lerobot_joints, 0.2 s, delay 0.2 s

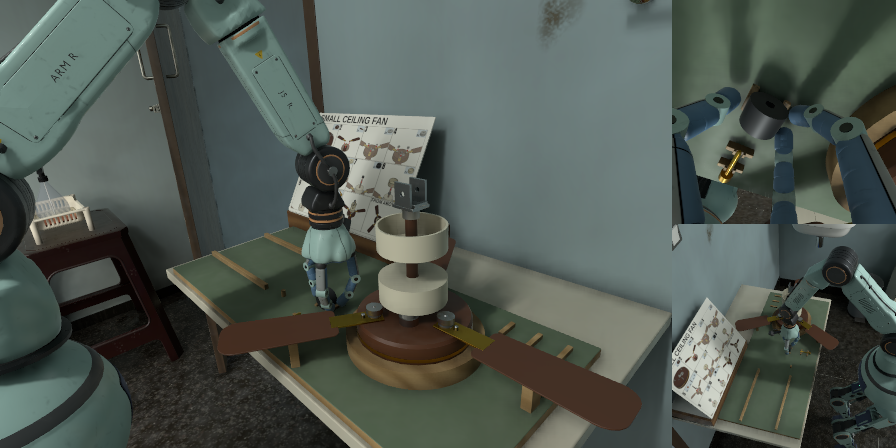R joints 22 31 114 8 27 74, 387 -166 799, -1 1 -100, -21 -98 0, 37, tips 0 -50 147, 12 7 148, -13 7 148. Torso joints 239. Base. Camera -122 -612 1198, 72 60 -35, 61 -79 -8
{"j1.pos": 21.6, "j2.pos": 31.2, "j3.pos": 114.1, "j4.pos": 7.9, "j5.pos": 26.8, "j6.pos": 73.8, "grip.pos": 26, "thumb_x.pos": 0.0, "thumb_y.pos": -50.2, "thumb_z.pos": 146.6, "index_x.pos": 12.3, "index_y.pos": 6.9, "index_z.pos": 147.8, "middle_x.pos": -12.8, "middle_y.pos": 7.2, "middle_z.pos": 147.9, "t1.pos": 238.8, "forward.pos": 0.0, "left.pos": 0.0, "turn_left.pos": 0.0}

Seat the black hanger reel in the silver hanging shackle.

{"j1.pos": 21.6, "j2.pos": 31.2, "j3.pos": 114.1, "j4.pos": 7.9, "j5.pos": 26.8, "j6.pos": 73.8, "grip.pos": 18, "thumb_x.pos": 0.0, "thumb_y.pos": -40.6, "thumb_z.pos": 146.6, "index_x.pos": 8.0, "index_y.pos": 5.3, "index_z.pos": 146.5, "middle_x.pos": -9.8, "middle_y.pos": 5.2, "middle_z.pos": 146.9, "t1.pos": 238.8, "forward.pos": 0.0, "left.pos": 0.0, "turn_left.pos": 0.0}
